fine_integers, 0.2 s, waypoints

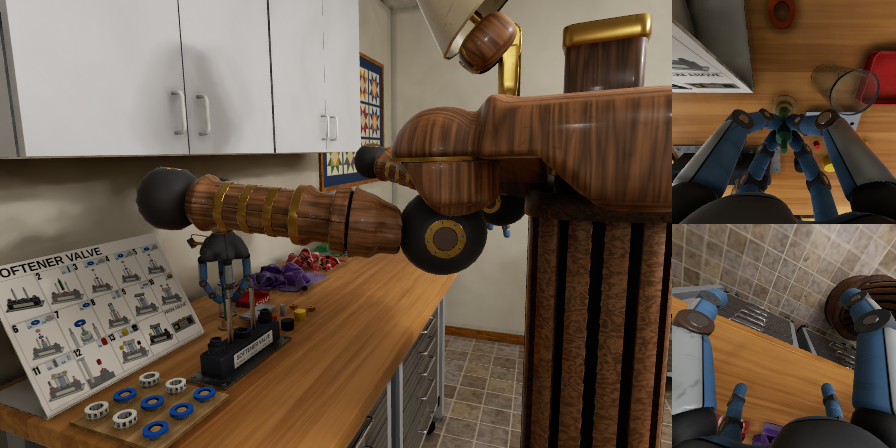R 248 -723 1133, 0 0 -100, 24 97 0, 195, tips 0 -110 179, 109 0 179, 0 109 179, -109 0 179. L 742 18 1037, 0 0 -100, 78 -63 0, 16, tips 0 18 178, 18 0 177, 0 -18 178, -18 0 177. Base. Camera -104 876 1411, 50 -85 -15, -87 -50 -3
24774,-72297,113254,-3875,-31154,-28,19540,0,-10958,17893,10939,2,17899,0,10938,17899,-10939,2,17899,74196,1752,103651,-28328,-13517,-8,1630,0,1796,17812,1811,5,17730,-5,-1794,17788,-1791,0,17709,0,0,0

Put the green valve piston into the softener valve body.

24762,-72292,113258,-3875,-31155,-24,19540,0,-10955,17894,10935,2,17900,0,10935,17900,-10935,2,17900,74098,1791,105250,-28331,-13517,-8,134,0,560,17137,105,6,16773,-2,62,16740,-95,2,16766,2,3,-3
